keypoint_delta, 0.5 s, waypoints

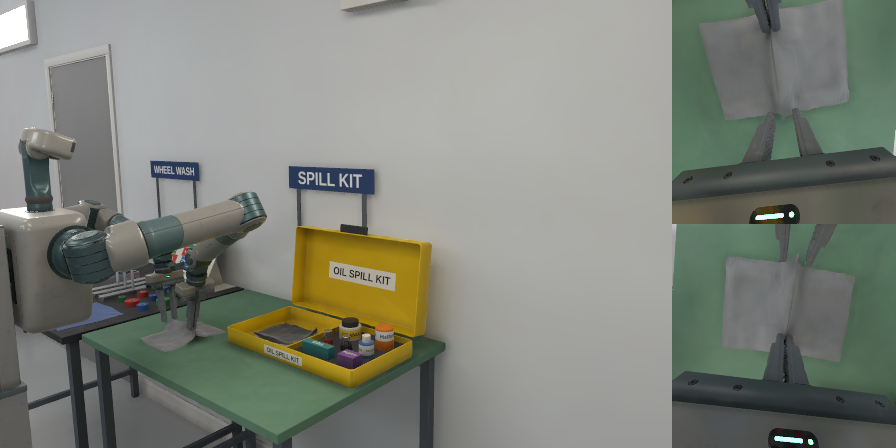R -507 644 1834, -19 97 17, 67 0 74, 3. L -611 644 1929, 6 100 -5, -67 0 -74, 30. Base. Camera 697, 0 16 99, 100 1 0

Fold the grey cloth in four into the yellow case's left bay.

R500500500503500504497501497 L500511500494500494505500506 B500500500
